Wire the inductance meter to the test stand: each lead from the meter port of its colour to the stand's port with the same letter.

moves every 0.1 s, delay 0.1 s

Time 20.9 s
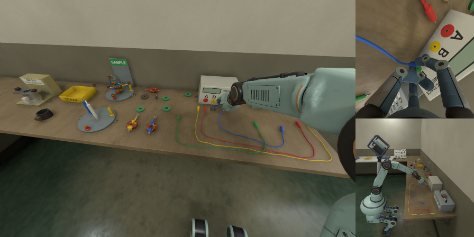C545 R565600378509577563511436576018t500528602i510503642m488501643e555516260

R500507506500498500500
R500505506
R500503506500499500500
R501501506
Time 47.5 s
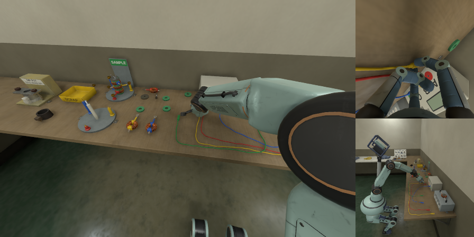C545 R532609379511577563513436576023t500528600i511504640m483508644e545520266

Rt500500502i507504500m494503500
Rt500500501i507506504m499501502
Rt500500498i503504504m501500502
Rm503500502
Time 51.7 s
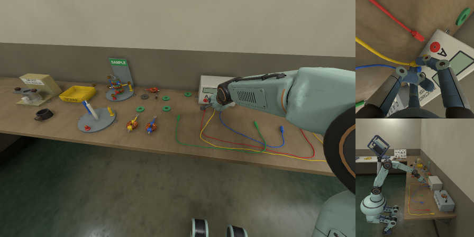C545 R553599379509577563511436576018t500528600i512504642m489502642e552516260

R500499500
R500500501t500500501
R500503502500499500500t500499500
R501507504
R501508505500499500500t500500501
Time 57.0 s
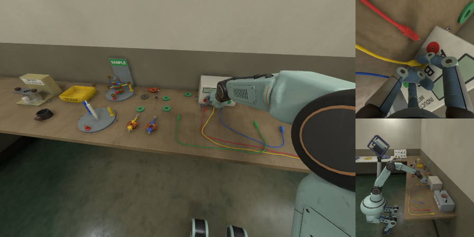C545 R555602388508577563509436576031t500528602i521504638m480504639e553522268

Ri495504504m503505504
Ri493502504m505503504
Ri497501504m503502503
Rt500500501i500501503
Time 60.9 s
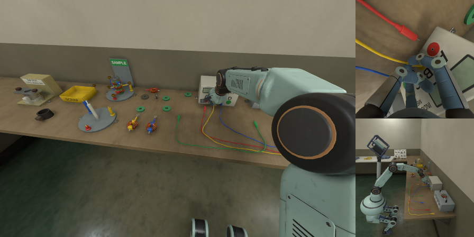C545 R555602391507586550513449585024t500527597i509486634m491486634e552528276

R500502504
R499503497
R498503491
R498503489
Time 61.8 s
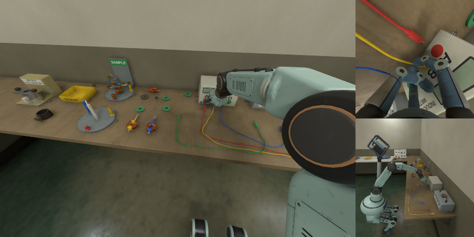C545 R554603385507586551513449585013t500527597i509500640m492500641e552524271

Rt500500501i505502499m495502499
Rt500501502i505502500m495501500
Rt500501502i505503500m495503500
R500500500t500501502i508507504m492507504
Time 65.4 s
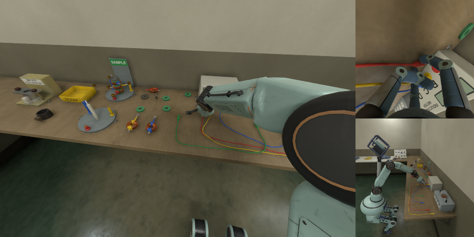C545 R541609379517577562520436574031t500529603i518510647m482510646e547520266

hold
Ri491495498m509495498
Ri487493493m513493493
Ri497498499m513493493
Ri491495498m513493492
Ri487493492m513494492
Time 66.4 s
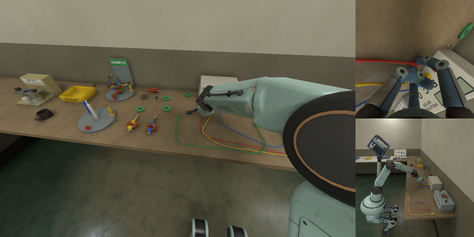C545 R541608379517577562520436574019t500528603i512504644m490502642e547520266

Ri488497493
hold
hold
Ri505503499m497503499
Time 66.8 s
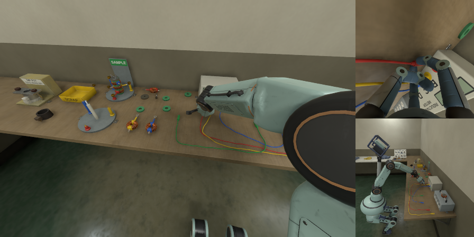C545 R541608379517577562520436574018t500528600i513505644m490502642e547520266

Ri506504499m494503499
Rt500500501i506504499
Ri507504500m493503499
Rt500501502i503503502m493505503
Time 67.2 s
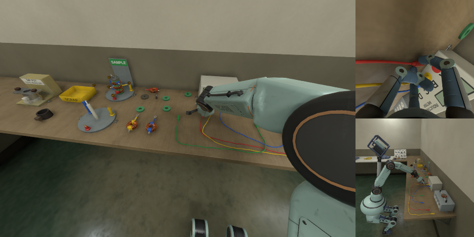C545 R541609379517577562520436574027t500528601i519509643m485505640e547520266

Ri500501503m497504504
Rt500500498i497500502m501502503
Ri497500502m502501502
Rm500501502
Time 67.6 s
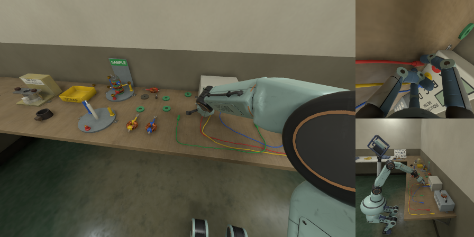C545 R541608379517577562520436574030t500528600i519510645m483509644e547520266

hold
Rm499501502
Rt500500501
R500500500500501500500t500500502
R498499499501505502500m501500500
R496498498501508503500t500500502
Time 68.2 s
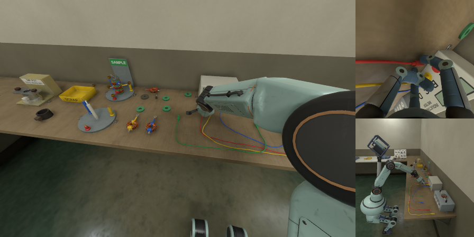C545 R541608379518577562521436574031t500528600i518510646m481510647e547520266

R497500498500506503500
R499502499500502501500
hold
hold
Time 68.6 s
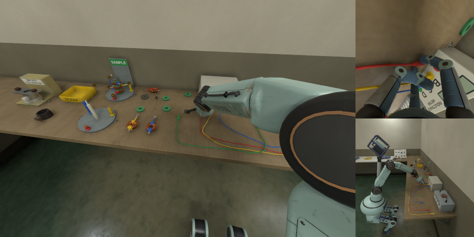C545 R540608378520577561528436572031t500528602i518510646m482511646e546520266

hold
Ri490494497
Ri487492493
Ri487493493
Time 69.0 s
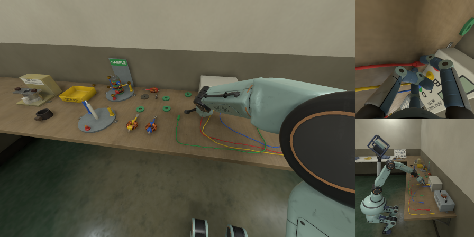C545 R540608378520577561528436572027t500528602i514508645m482511646e546520266

Ri487493492m509495499
Ri488493491m510494497
Ri488494491
Ri488497491
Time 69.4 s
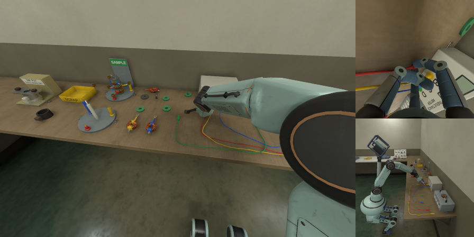C545 R540608378520577561528436571019t500528602i504499638m483510648e546520266

Rt500500498i491502495m509494496
Ri498506501m507493496
Rt500500498i504508506m503493498
Ri507509508m501492498
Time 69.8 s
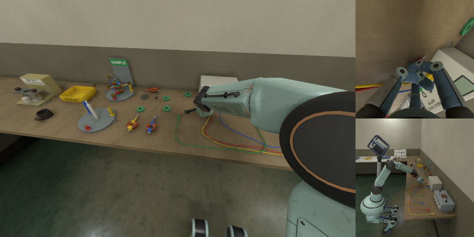C545 R540608378520577561528436572020t500528600i497494632m485512647e546520266

Ri508509508m500491498
hold
hold
Rt500500502i495499497m502493498
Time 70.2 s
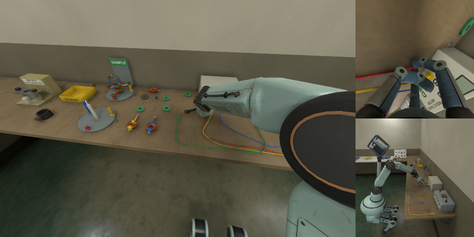C545 R540608378520577561528436571020t500528600i506502640m483510647e546520266

Rt500500503i491495494m502495498
Rt500500502i490494492
R500502500t500500498i490495492m503496498
Ri492498495m504496499
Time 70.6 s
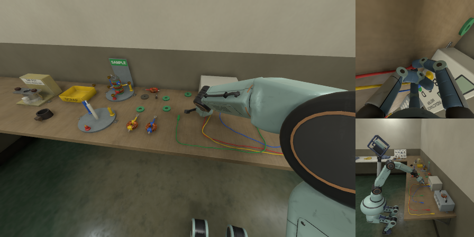C545 R540608378520577561527436571019t500528602i503497637m481509647e546520266

Ri496502499
Ri499504501
Ri500505502m504495498
Rt500500501i512507508m500501498
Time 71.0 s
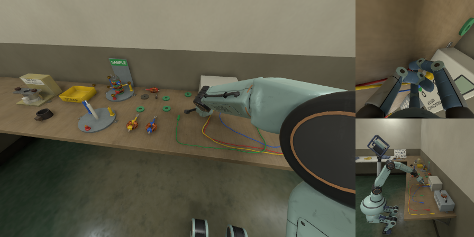C545 R540608378520577561528436571020t500528599i500495634m482510648e546520266

Ri513506508m499503498
Rt500500502i513506508m498504498
Rt500500502i514505507m499502499
Ri515504505m500499500
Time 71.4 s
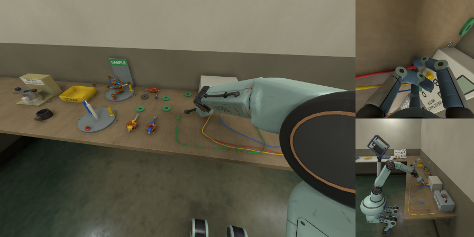C545 R540608378520577561528436572025t500528601i510502641m481513646e546520266

Rt500500498i514503504m501498501
Ri512501501m501498501
Ri510501500
Ri507501498
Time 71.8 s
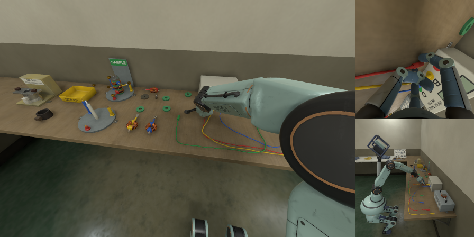C545 R540608378520577561528436572034t500528600i524506645m481511646e546520266

Ri503501498
Rt500500501i496501498m501499500
Ri494500500
Rt500500502i494499501m501498501
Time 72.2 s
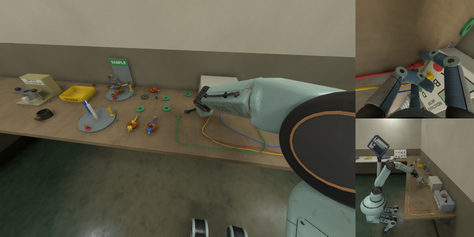C545 R540608378520577561528436572035t500528600i526507643m482511647e546520266

Rt500500502i491502502
Ri494503502m501498500
Ri497503502m501498499
hold
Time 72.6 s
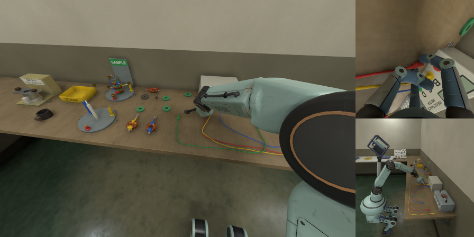C545 R540608378520577561528436572030t500528602i518510645m482511647e546520266

Rm501498498
hold
Rm500498498
Rm499498499
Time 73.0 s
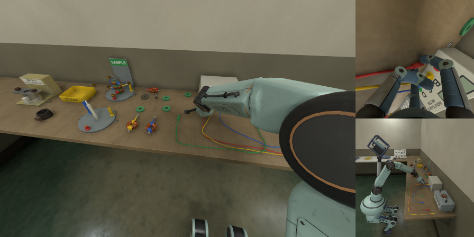C545 R540608378520577561528436572030t500528602i519510646m483510646e546520266

Rm498499500
Rm498500502
hold
Rm499500502
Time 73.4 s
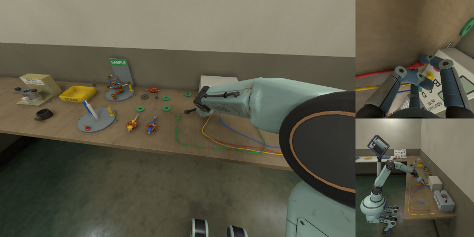C545 R540608378520577561528436572031t500528602i519510646m482510646e546520266

Rm499500502
R500497500m499501502
R500489500m499501502
R500481501m500501500
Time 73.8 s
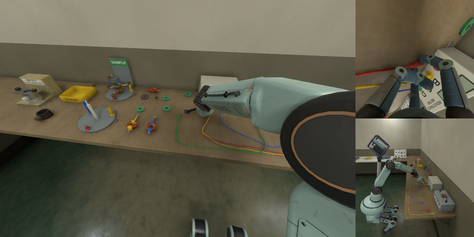C545 R540606378520577561528436572032t500528602i519510646m481511648e546520265

R500479501m501500499
R500483500
R500491500
Rm500500499
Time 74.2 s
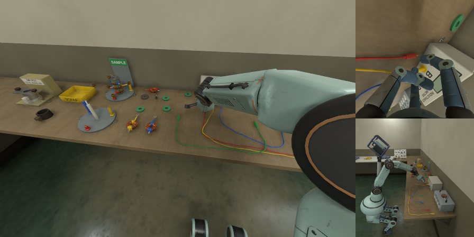C545 R540599378520577561528436572031t500528602i519510646m482511647e547518263

hold
hold
R502505498500495500500
R504511497500489499500
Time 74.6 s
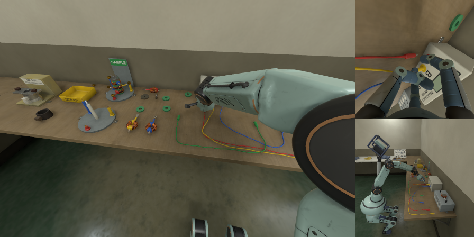C545 R540600378518577561526436572031t500528602i519510646m482511646e547518262

R505514497500487499500
R503514498500489500500
R501514499500493500500
R500513499
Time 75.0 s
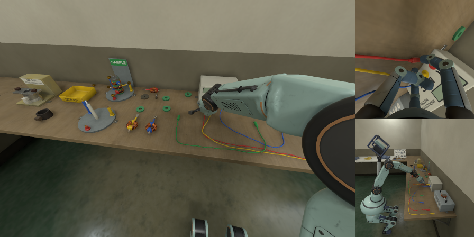C545 R541607377509577563513436576031t500528602i519510646m482511646e549518262

R500508500
R500502500
hold
hold
Ri494497501m506496501
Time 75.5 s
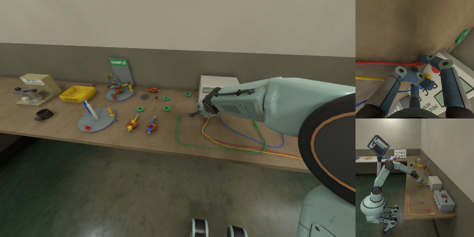C545 R541608377509577563513436576031t500528602i519510646m482511646e549518263

Ri487493493m513492493
Ri487493493m513492493
Ri487493492m503497500
Ri487495492m513494492
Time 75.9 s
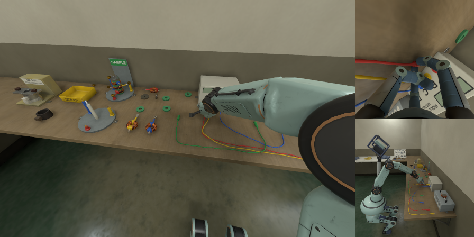C545 R541608377509577564513436576020t500528602i511504643m488505644e549518263

Ri486496492m513494492
Ri487497492m515493490
Rt500500498i487498493m513495492
Rt500499497
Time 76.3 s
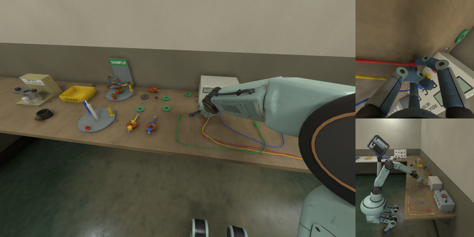C545 R541608377509577564513436576018t500528601i511503642m489503643e549518263

Ri487499493
Rm513496493
hold
Rt500501501i505503499m496503499
Ri506504499m494503499
Rt500501502i506504499m494503499
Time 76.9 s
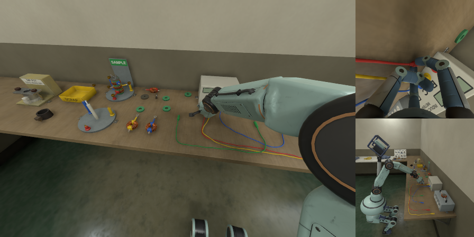C545 R541608377509577563513436576020t500528600i512504641m488504643e549518263

Ri506504499m494503499
Ri506505503m495505502
Rt500499498i502503503m498504503
Ri498501503m501502503
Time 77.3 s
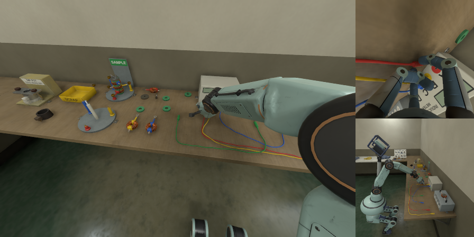C545 R541608377509577563513436576031t500528601i520509642m481509643e549518263

Ri497500502m502500502
Ri499500503m501500502
hold
Rt500500501
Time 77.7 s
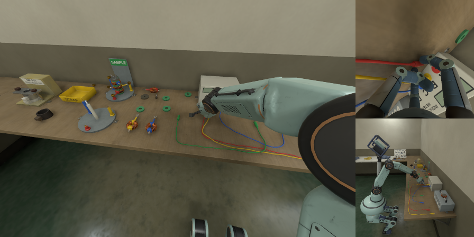C545 R541608377509577563513436576031t500528600i518510647m482510647e549518263

Rt500501501
Rt500501502
Rt500501502
R499500498500503499500
R498499496500505498500t500500501
R498500497
R500502499500501499500
